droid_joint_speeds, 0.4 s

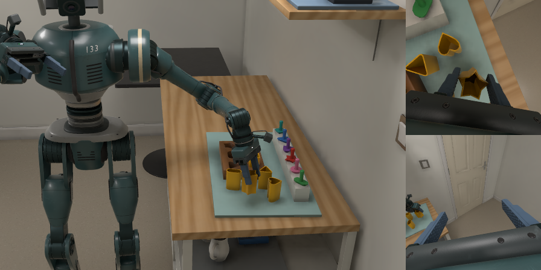R joints 68 25 -28 126 -119 83 12, 447 -26 1347, 61 72 -32, 79 -57 23, 110. L joints -26 47 34 107 -138 87 42, 308 577 916, 20 25 -95, 79 -62 1, 53. Torso joints 485. Base. Camera 1718 244 1797, -89 10 -45, 10 99 2

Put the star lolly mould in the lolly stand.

[0.00, 0.00, 0.00, 0.00, 0.00, 0.00, 0.00, 0.00, -0.41, -0.29, 0.75, 0.53, 0.09, 0.43, 0.10, 0.56, 0.000, 0.000, 0.000, 0.000]
